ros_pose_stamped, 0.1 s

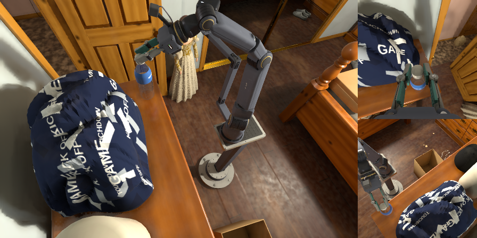R 498 -167 1507, 84 -20 -50, -23 -97 0, 28. Camera 541 315 1920, -17 -46 -87, -94 33 1
pose: {position: {x: 0.4984, y: -0.1667, z: 1.5071}, orientation: {x: 0.861, y: -0.101, z: 0.496, w: 0.056}}
gripper: {position: 0.0284}

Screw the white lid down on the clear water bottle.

pose: {position: {x: 0.4984, y: -0.1666, z: 1.5062}, orientation: {x: 0.860, y: -0.109, z: 0.496, w: 0.060}}
gripper: {position: 0.0005}
